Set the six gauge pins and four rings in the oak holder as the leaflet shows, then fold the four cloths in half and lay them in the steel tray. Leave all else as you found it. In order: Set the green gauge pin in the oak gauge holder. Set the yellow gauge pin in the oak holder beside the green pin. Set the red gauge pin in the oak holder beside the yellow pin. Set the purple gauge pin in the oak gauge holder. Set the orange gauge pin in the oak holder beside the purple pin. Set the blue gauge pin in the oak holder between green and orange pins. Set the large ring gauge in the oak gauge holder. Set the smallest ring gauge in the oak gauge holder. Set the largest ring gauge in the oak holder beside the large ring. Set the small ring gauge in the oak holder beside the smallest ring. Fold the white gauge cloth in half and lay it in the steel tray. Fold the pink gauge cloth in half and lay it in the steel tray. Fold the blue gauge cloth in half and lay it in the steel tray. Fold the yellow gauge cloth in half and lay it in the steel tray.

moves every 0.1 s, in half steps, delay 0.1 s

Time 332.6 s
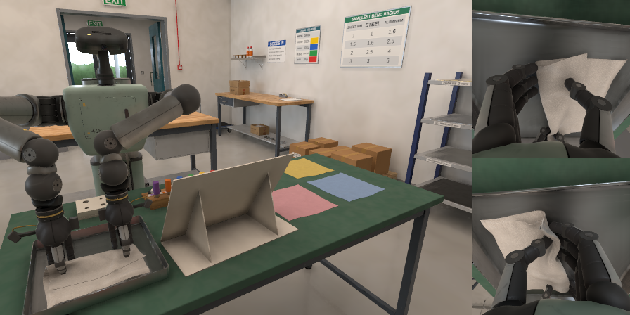C517 R382629414503600496449505586000t500493643i523506645m500510646r477507645e316527440 L415628438503600496551495414044t500532645i523470647m500470646r477470647e457526493

R499478504
R501478502i500499500m500494498r500498500
R501478502
R501476502t500506497e509482504
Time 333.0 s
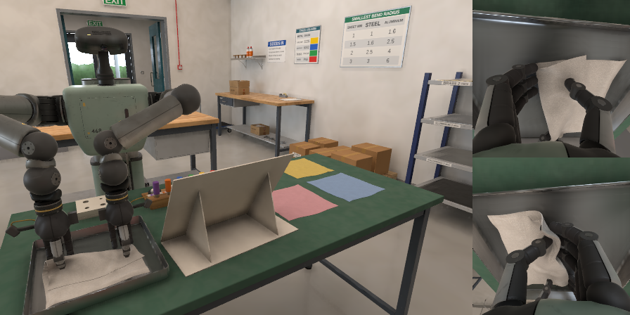C517 R382624414503600496449505586000t500493643i523506645m500511647r477506645e315525440 L415628438503600496551495414044t500532645i523470647m500470646r477470647e457526493

R501480502i500498499e509484504
R501486504t500507497r500499499e504496501
R499492502
R499496502
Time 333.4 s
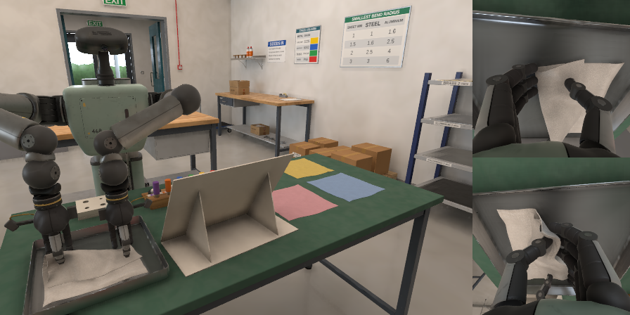C517 R382621414503600496449505586000t500494643i523505645m500511647r477505645e315522441 L415628438503600496551495414044t500532645i523470647m500470646r477470647e457526493

Rm500493498
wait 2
L496500501
L491500498
R501498502 L484500494
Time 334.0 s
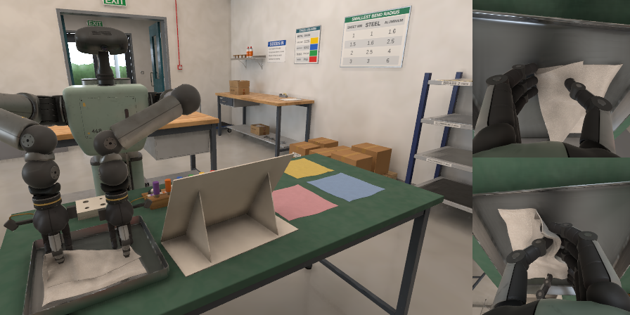C517 R382621414503600496449505586000t500494643i523505644m500511647r477505645e315522441 L415628438503600496551495414044t500532645i523470647m500470646r477470647e457526493

L481500493
L484500494
L489500497
L494502500
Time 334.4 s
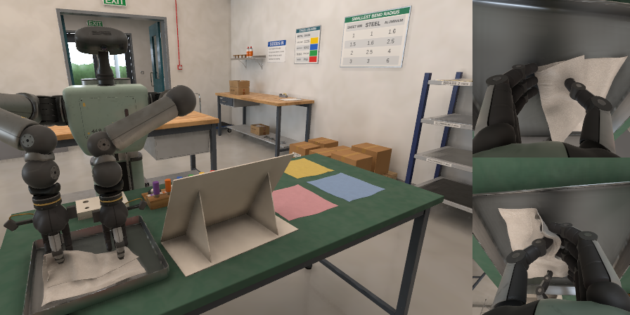C517 R382621414503600496449505586000t500494643i523505644m500511647r477505645e315522441 L412628436503600496551495414044t500532645i523470647m500470646r477470647e453527491

L499502502498500501500e493498498
L501504502
hold
L501504502
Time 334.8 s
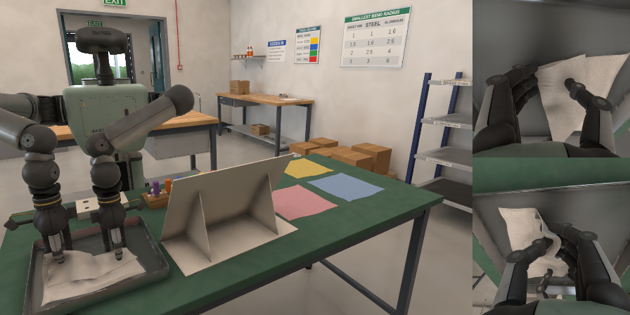C517 R382621414503600496449505586000t500494643i523505644m500511647r477505645e315522441 L411629436502600496551495414044t500532645i523470646m500470646r477470646e452527491

hold
Lt500498500i500501500m500501500r500501500
Lt500497500
Lt500492498i500504499m500504499r500504499
Lt500487497i500507499m500507499r500507499
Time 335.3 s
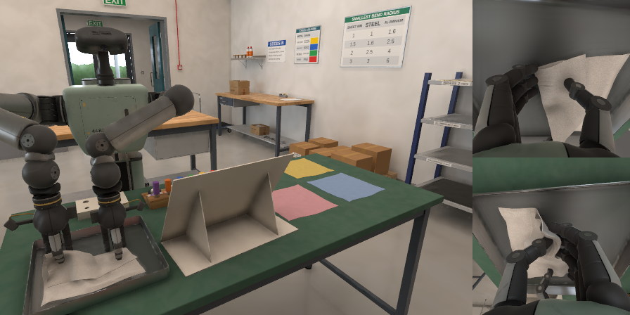C517 R382621414503600496449505586000t500494643i523505644m500511647r477505645e315522441 L411629436502600496551495414042t500530645i523470646m500470646r477470646e452527491

Lt500483495i500510498m500509498r500510498
Lt500482494i500511498m500511498r500511498
Lt500490497i500507499m500507499r500507499
Lt500498501i500503501m500504501r500503501
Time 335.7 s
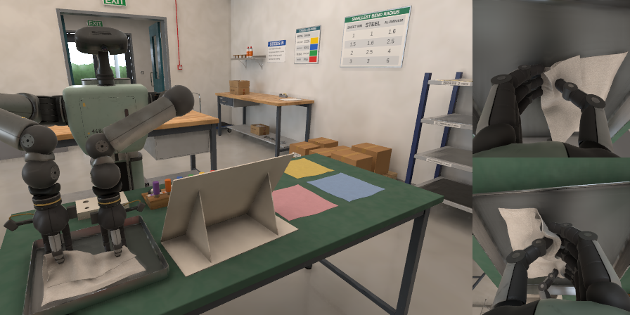C517 R382621414503600496449505586000t500494643i523505644m500511647r477505645e315522441 L411630436502600496551495414014t500513640i523481644m500481644r477481644e452527491

Lt500503503
Lt500505503m500500501
Lt500506502i500498501m500498501r500498501
Lt500509502i500495501m500495501r500495501
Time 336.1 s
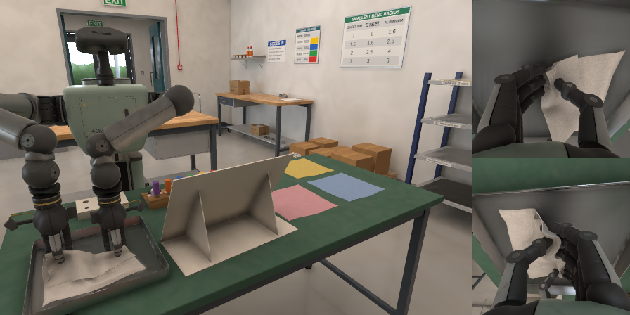C517 R382621414503600496449505586000t500494643i523505644m500511647r477505645e315522441 L411629436502600495551495414015t500515642i523483645m500483645r477483645e452527491

Lt500511502i500493501m500493501r500493501
Lt500509502i500493501m500493501r500493501
L501502504i500494501m500494501r500494501
Lt500501501i500497501m500497501r500497501
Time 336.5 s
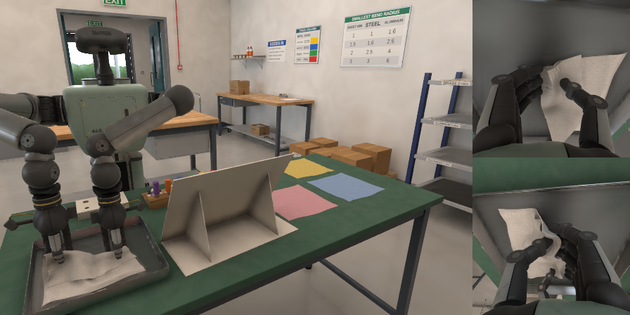C517 R382621414503600496449505586000t500494643i523505644m500511647r477505645e315522441 L411629436502600495551495414029t500524644i523478646m500478646r477478646e452527491

Lt500496499i500501500m500501500r500501500
Lt500490498i500504500m500504500r500505500
Lt500486496i500507499m500507499r500507499
Lt500486495i500507498m500508498r500507498
Lt500489496i500507499m500507499r500507499
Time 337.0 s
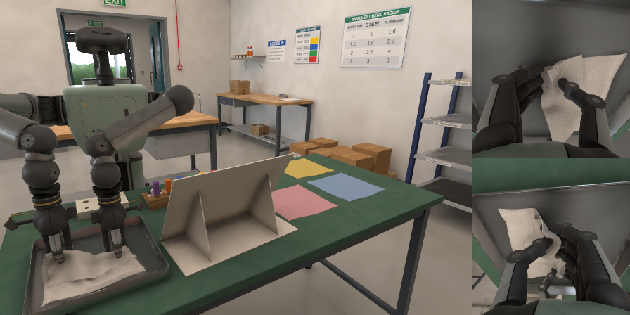C517 R382621414503600496449505586000t500494643i523505644m500511647r477505645e315522441 L411629436502600496551495414016t500516642i523482645m500482645r477482645e452527491

Lt500495499i500504500
Lt500500501r500502501
hold
Lt500501502i500500501m500501501
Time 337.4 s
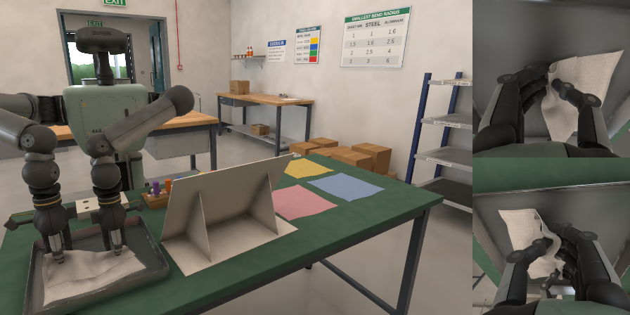C517 R382621414503600496449505586000t500494643i523505644m500511647r477505645e315522441 L411630436502600495551495414006t500510641i523487645m500487645r477487645e452527491

Lt500500501i500501500m500502500r500501500
Lt500496499i500503500m500504499r500503499
hold
Lt500498500m500502500r500502500
Lt500500501i500500501
Lt500502502i500499501m500501501r500500501
Lt500503502m500500501
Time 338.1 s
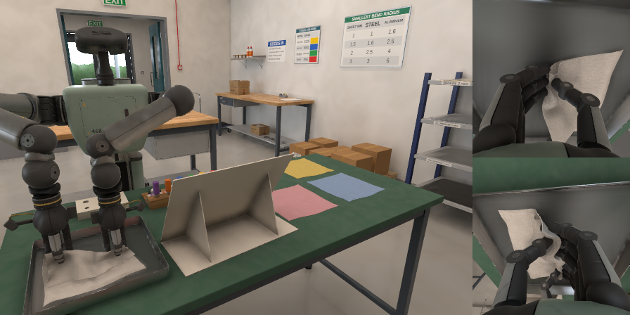C517 R382621414503600496449505586000t500494643i523505644m500511647r477505645e315522441 L411629436502600495551495414004t500510643i523489645m500488646r477488646e452527491

Li500499501
Lt500502501
Lt500502501r500499501
hold
L501500502
L501498502t500502501i500498501m500499501
L499496502t500503501i500497501m500498501r500497501
R503498503 L499494502t500505500i500496500m500496500r500496500
R504498505 L497492503t500503500i500498500m500498500r500498500
R504498505 L496492501t500505500i500496500m500495500r500496500
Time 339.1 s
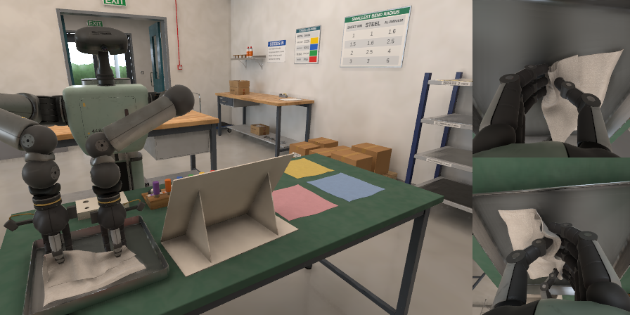C517 R382621414503600496449505586000t500494643i523505644m500511647r477505645e315522441 L411629436502600495551495414011t500515645i523486647m500486647r477486647e452527491

R504496505 L496496501t500502500i500498500m500498500r500498500
R504494505 L496498501t500505500i500495500m500495500r500495500
R505492505 L496498501t500502500i500498500m500498500r500498500
R505488505 L496496501t500505500i500495500m500495500r500495500
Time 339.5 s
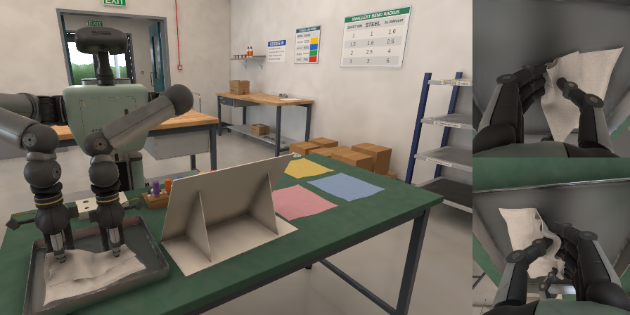C517 R382620414503600496449505586000t500494643i523505644m500511647r477505645e316522441 L410628435502600495551495414018t500518645i523483646m500483647r477483647e452526491

R504486505 Lt500502500i500498500m500498500r500498500
R504484505 L496498501t500505500i500495500m500495500r500495500
R504482505 L496498501t500502500i500498500m500498500r500498500
R504482505 L496498501t500505500i500495500m500496500r500495500
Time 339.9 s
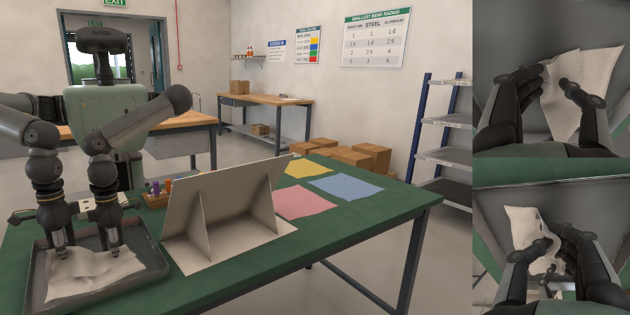C517 R383618415503600496449505586000t500494643i523505644m500511647r477505645e316521441 L409628435502600495551495414026t500522645i523479647m500479647r477479647e451526490

R503484503 Lt500502500i500498500m500499500r500498500
R503488503 L499498502t500505500i500496500m500496500r500495500
R501492504 Lt500505500i500496500m500495500r500495500
Li500496500r500496500
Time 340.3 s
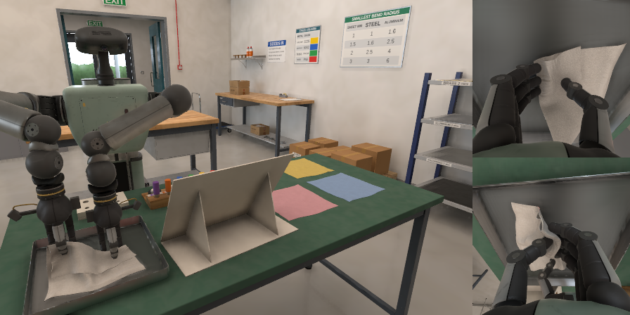C517 R384615415503600496449505586000t500494643i523505644m500511647r477505645e316519442 L408628435502600495551495414033t500526645i523475647m500476647r477475647e450526490

Lt500503500
R501498502
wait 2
L499496504
R499498504498500501500 L497492505498500499500
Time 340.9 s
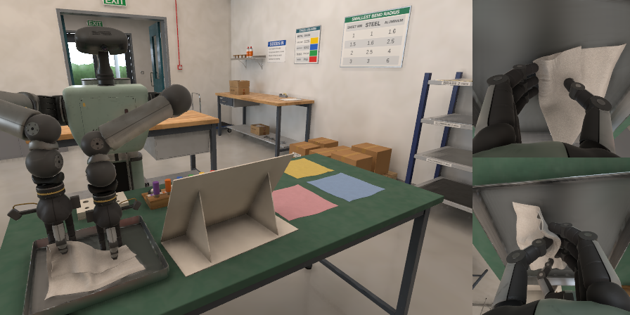C517 R384614415503600496449505586000t500494643i523505644m500511647r477505645e316519442 L408628435502600495551495414042t500530645i523471647m500471647r477471647e450526490

R495498505 L495490505495500497500
R493498506498500499500 L492488508495500497500
R491496507497500497500 L492488508495500495500
R490494507495500497500 L492490508493500496500
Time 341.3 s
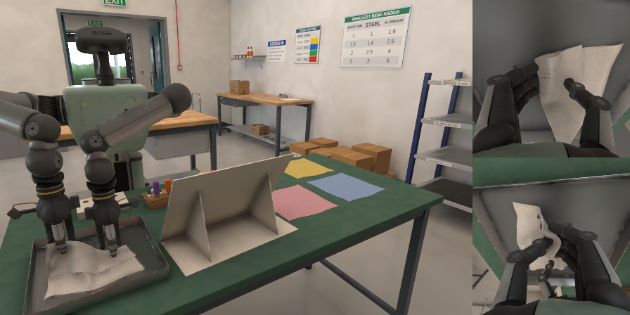C517 R383615416503600494449507586000t500494643i523505644m500511647r477505645e315519442 L407626436504600493551492414042t500530645i523471647m500471647r477471647e450525490

R490492509495500497500 L490494509491500496500
R490490509495500497500 L490496507490500494500
R488488510 L490496507490500494500
R488488508496500499500 L490496509490500494500t500501500i500499500m500499500r500499500
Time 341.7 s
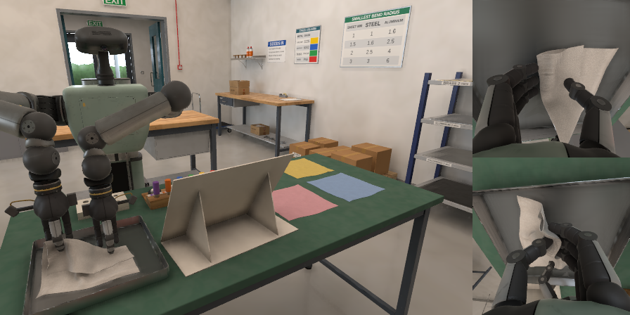C517 R381613417506599491449511585000t500494643i523505644m500511647r477505645e310518442 L405625437508599486551484415042t500530645i523471647m500471647r477471647e450523491

R488486508495500497500 L490496509490500494500
R488486510495500497500 L490496509490500494500
R490486509 L490496509490500494500
R492488508498500499500 L490498509493500496500
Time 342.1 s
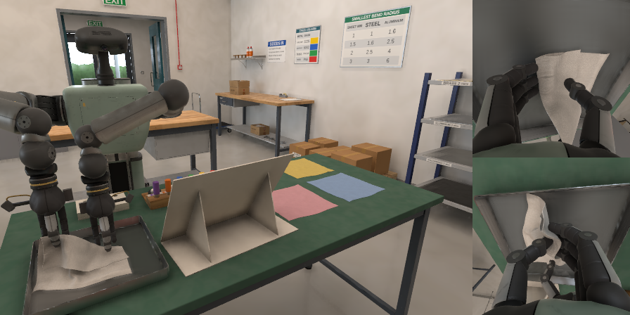C517 R378611418507599488449514585000t500494643i523505644m500511647r477505645e305517443 L402624438512597479550476417043t500531645i523470647m500470647r477470647e448522490

R491488507497500497500 L492498508495500495500
R493490506 L495498505495500497500
R495492505498500499500 L497498505496500499500
L499498504498500499500
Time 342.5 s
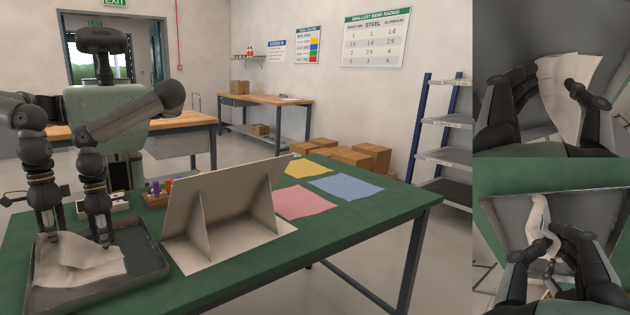C517 R376609419509599486449517585000t500494643i523505644m500511647r477505645e301516444 L401624439515596475549470418043t500531645i523470647m500470647r477470647e446522490

hold
hold
hold
hold
L502492506
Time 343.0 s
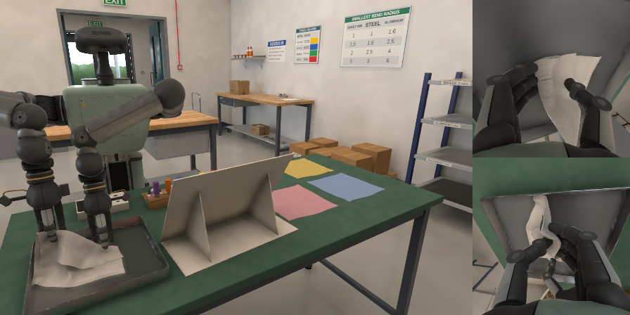C517 R376608419509598485449517585000t500494643i523505644m500511647r477505645e301516444 L400624439516595474549469418043t500531645i523470647m500470647r477470647e445522490

L502486508i500501500m500501500r500501500
L504480507502500501500t500499500
L506476507
L506478507503500503500
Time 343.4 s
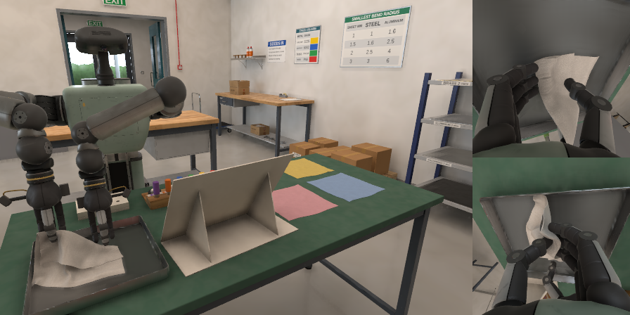C517 R376608419509598485449517585000t500494643i523505644m500511647r477505645e301516444 L401621440515596475549470418042t500531645i523471647m500471647r477471647e446520490

L504482505503500503500t500499500i500501500m500501500r500501500
L506490498505500503500t500497500i500502500m500502500r500502500
L509496489507500504500t500499500i500501500m500501500
L514498477510500506500t500497500i500502500m500502500
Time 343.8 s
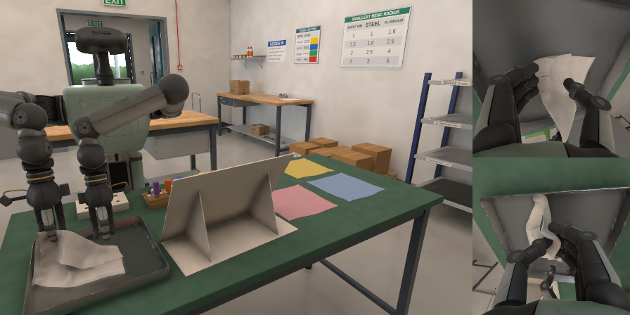C517 R376608419509598485449517584000t500494643i523505644m500511647r477505645e301516444 L402618440513597478549474417040t500529645i523472647m500472647r477472647e448518491

R501498502 L521498469510500507500t500500501i500501500m500501500
L523498462512500507500t500499500
L524498460512500507500
L524498458512500507500r500501500
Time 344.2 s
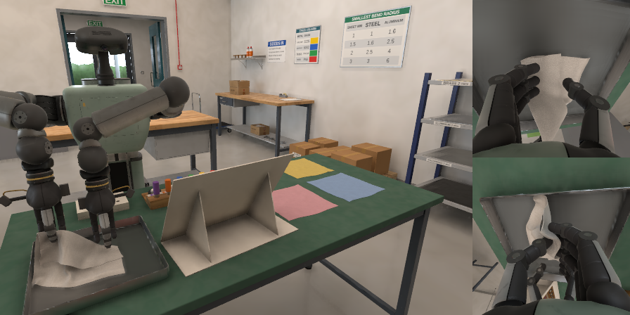C517 R376608419509598485449517585000t500494643i523505644m500511647r477505645e301516444 L406618432508599487550485415038t500529645i523473647m500473647r477473647e449520491

L522498461512500507500
L518498468510500507500i500501500m500501500
L514498475508500506500
L512502482505500505500
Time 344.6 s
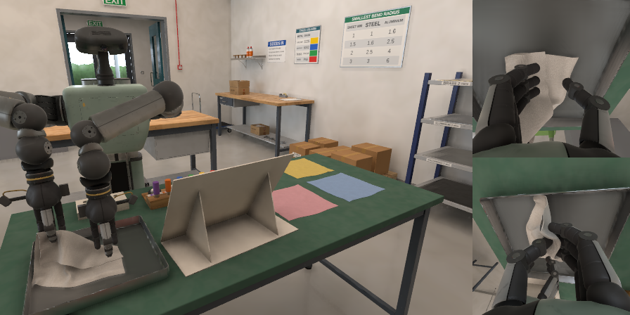C517 R376608419509598485449517585000t500494643i523505644m500511647r477505645e301516444 L410618424502600496551496414037t500528645i523473647m500473647r477474647e444523489

L509506487505500503500
L505512488505500503500
L504518491505500503500
L504522491
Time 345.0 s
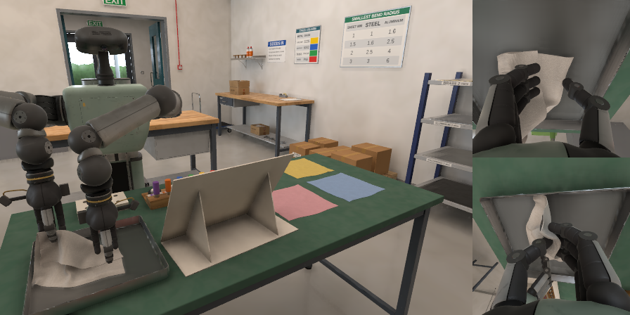C517 R376608419509598485449517584000t500494643i523505644m500511647r477505645e301516444 L411621420499600501551501414036t500528645i523474647m500474647r477474647e438527487

L504524491502500501500
L502522493503500503500
L501518496502500501500
L502514499
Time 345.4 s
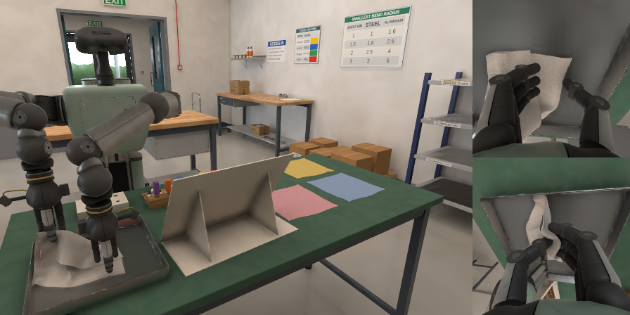C517 R376608419509598485449517585000t500494643i523505644m500511647r477505645e301516444 L412626418497600504551504414036t500528645i523474647m500474647r477474647e433532486

L501508502501500502500
L503504503
L503500503500500500500
L501498504
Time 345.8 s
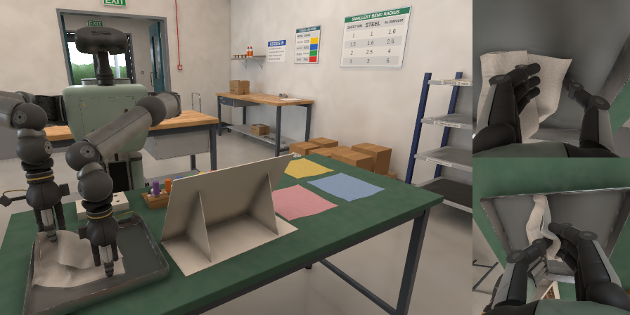C517 R376608419509598485449517584000t500494643i523505644m500511647r477505645e301516444 L412628417497600504551505414036t500528645i523474647m500474647r477474647e430535485

hold
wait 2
L502498506
L502498508
hold
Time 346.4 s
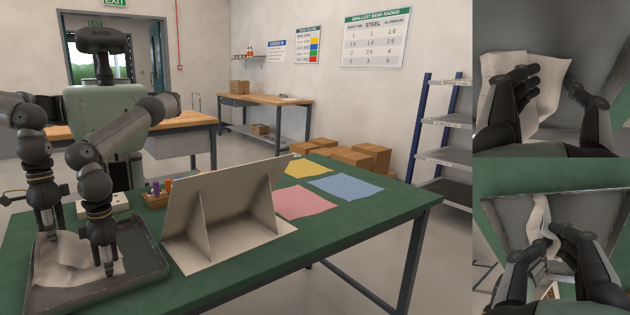C517 R376608419509598485449517585000t500494643i523505644m500511647r477505645e301516444 L412628417497600505551505414036t500528645i523474647m500474647r477474647e430535485

hold
hold
L501500504
L502504506
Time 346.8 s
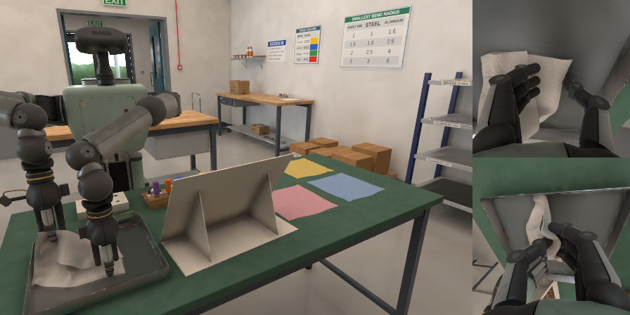C517 R376608419509598485449517584000t500494643i523505644m500511647r477505645e301516444 L412628417497600504551505414036t500528645i523474647m500474647r477474647e430535485

L500506506502500501500
L500506506
L500504506502500501500
L502504506
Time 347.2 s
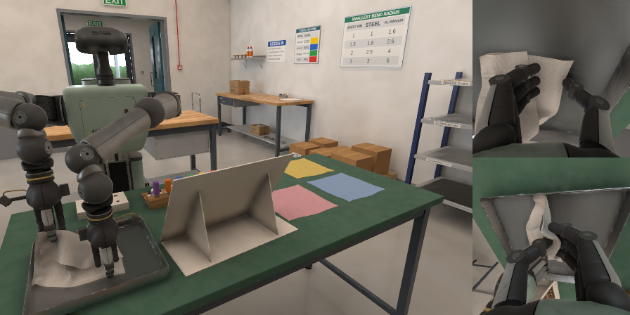C517 R376608419509598485449517584000t500494643i523505644m500511647r477505645e301516444 L412629417497600506551507414036t500528645i523474647m500474647r477474647e429536485

hold
L500504508
hold
Lt500500501
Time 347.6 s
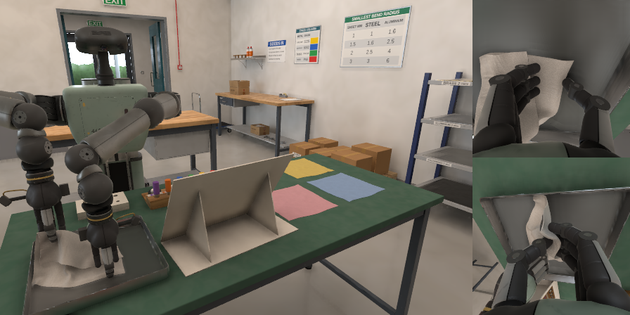C517 R376608419509598485449517584000t500494643i523505644m500511647r477505645e301516444 L412629417496600506551507414036t500528644i523474647m500474647r477474647e428536485

Lt500499501i500502500m500502500r500502500
Lt500499500i500501500m500501500r500501500
Lt500493498i500504499m500504499r500504499
Lt500485496i500508498m500508498r500508498
Lt500478492i500512497m500512497r500512497
Lt500482494
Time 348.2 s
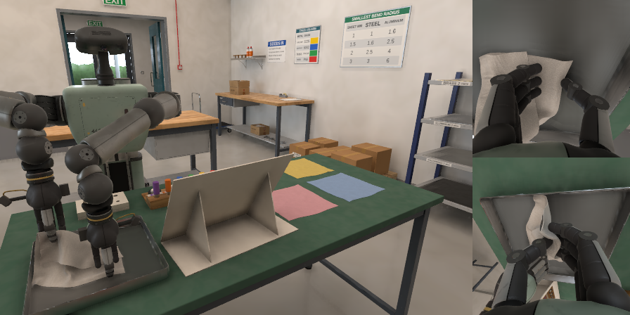C517 R376608419509598485449517584000t500494643i523505644m500511647r477505645e301516444 L412629417496600506551507414027t500523643i523478646m500478646r477478646e429536485

Lt500509504i500495502m500495502r500496502
L502498506t500515506
Lt500513505i500494502m500494502r500494502
hold
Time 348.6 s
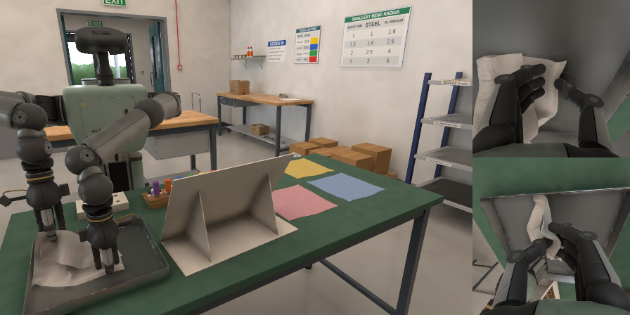C517 R376608419509598485449517585000t500494643i523505644m500511647r477505645e301516444 L412630418496600506551507414018t500516643i523480646m500480646r477481646e428537485

Lt500503502i500501500m500502500r500501500
Lt500501501m500501500
Lt500496499i500503499m500503499r500504499
Lt500490497i500507498m500506498r500507498
Lt500485494i500509497m500509497r500509497
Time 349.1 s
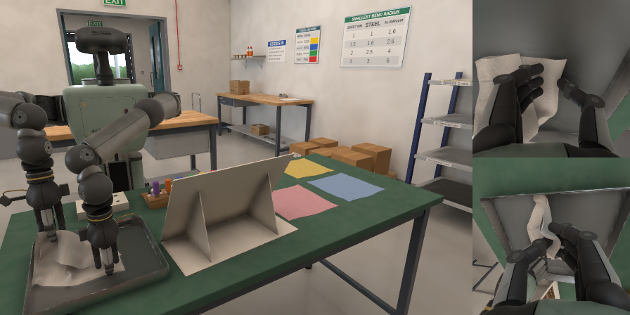C517 R376608419509598485449517585000t500494643i523505644m500511647r477505645e301516444 L412629418496600506551507414021t500518644i523480646m500480646r477480646e428537485

Lr500507498
Lt500495499i500503500m500504500r500503500
Lt500500502i500501501r500501501
Lt500500502i500502501m500502501r500502501
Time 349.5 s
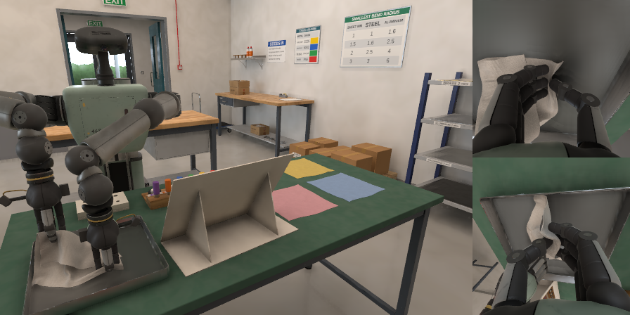C517 R376608419509598485449517584000t500494643i523505644m500511647r477505645e301516444 L412630418496600507551508414000t500506639i523488644m500488644r477488644e428537485

hold
Lt500500501
Lt500502501
Lt500503502i500499501m500500501r500499501
Lt500504502
Lt500504502m500499501
Li500499501
hold
Lt500503501r500499500
L501498504t500503502i500500501m500500501r500500501
Lt500501501
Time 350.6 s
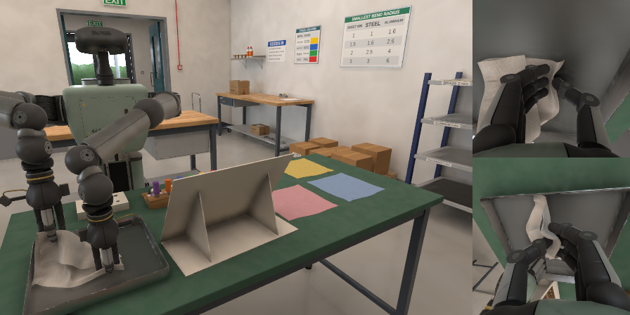C517 R376608419509598485449517584000t500494643i523505644m500511647r477505645e301516444 L412630418496600507551508414005t500510643i523488646m500488646r477489646e428537485

L502498506t500497499i500502499m500502499r500502499
Lt500493497i500504498m500505498r500505498
Lt500494498r500504499
Lt500497499i500502500m500502500r500502500
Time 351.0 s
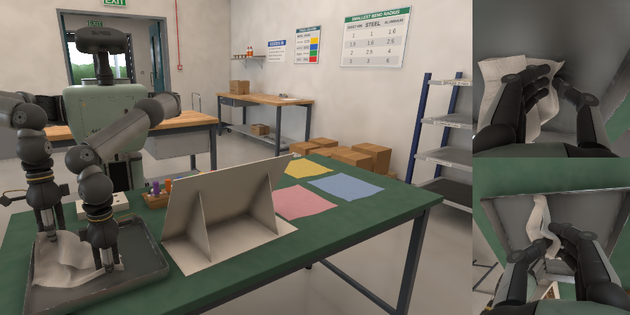C517 R376608419509598485449517585000t500494643i523505644m500511647r477505645e301516444 L412629418496600507551508414001t500509643i523490646m500490646r477490646e428536485

Lt500496499i500501500m500503499r500501500
L501496504t500495498i500502500m500504499r500502499
hold
Lt500495498
Lm500505498
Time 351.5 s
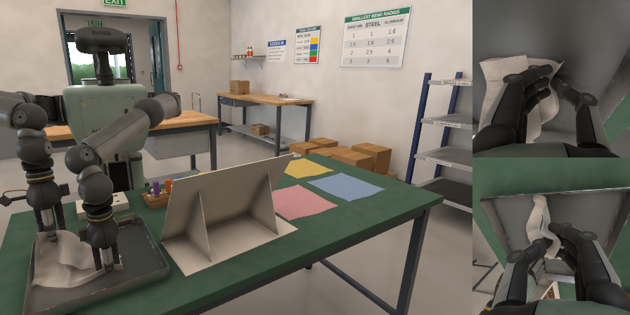C517 R376608419509598485449517584000t500494643i523505644m500511647r477505645e301516444 L412629418496600507551508414000t500507643i523493645m500489646r477494645e428536485

Lr500501500
Lt500495498i500501500
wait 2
L502494506r500501500
L502492506498500499500
L502490506495500497500m500506498
L502486506493500498500
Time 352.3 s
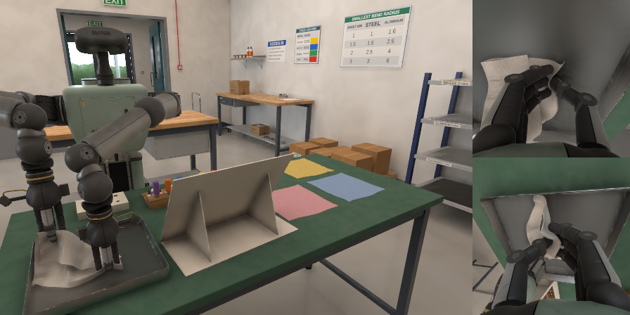C517 R376608419509598485449517585000t500494643i523505644m500511647r477505645e301516444 L412628418497600505551506414000t500506643i523494645m500489646r477495645e429536485

L500488506493500498500t500495498
L502490506495500497500
L501494504
hold
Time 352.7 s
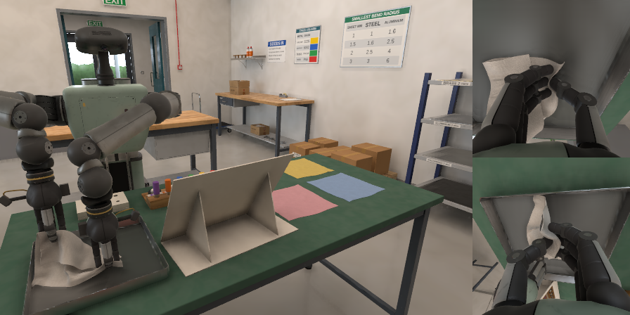C517 R376608419509598485449517584000t500494643i523505644m500511647r477505645e301516444 L412626418499600501551502414000t500506643i523494645m500489646r477495645e434532486

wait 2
Li500501500
hold
R501500504498500501500
R500502506496500499500 L505498505
